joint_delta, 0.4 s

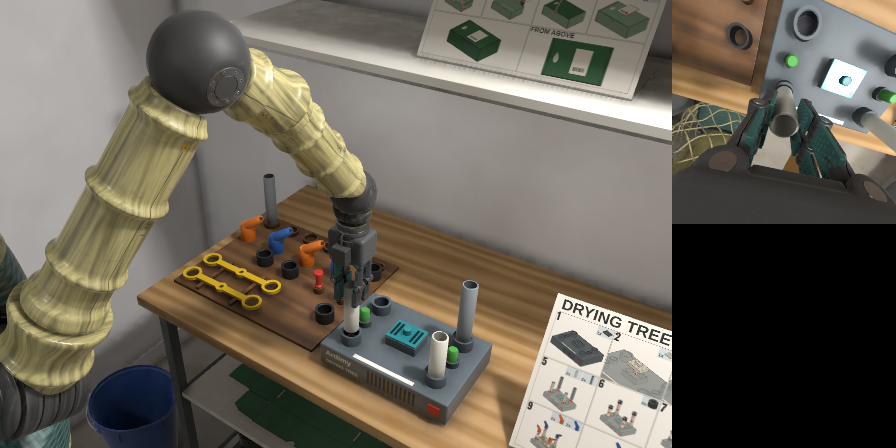R joints 158 21 -7 115 -25 -42 4, 633 -398 193, 0 0 -100, 0 -100 0, 28. Torso joints 595. Camera -209 -933 988, 70 47 -54, 56 -83 0

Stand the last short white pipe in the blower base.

R494500500500499507501489
